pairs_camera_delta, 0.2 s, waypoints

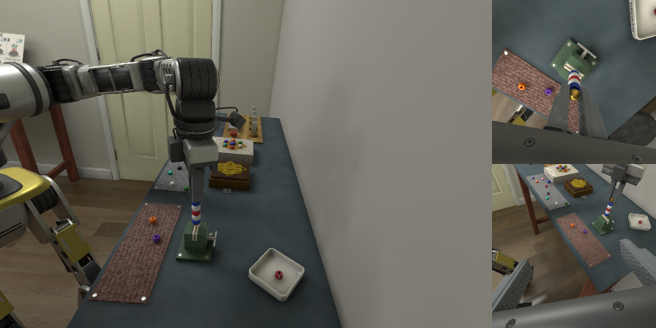R -371 15 253, 43 15 89, 90 4 -44, 110. L -95 53 493, -9 87 48, 39 47 -79, 13. Camera 442, 9 -87 -48

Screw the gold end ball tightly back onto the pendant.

L: position x=+0 y=+3 z=+2 rotation rx=-2.2 ry=+21.3 rz=+11.7 grip=-2
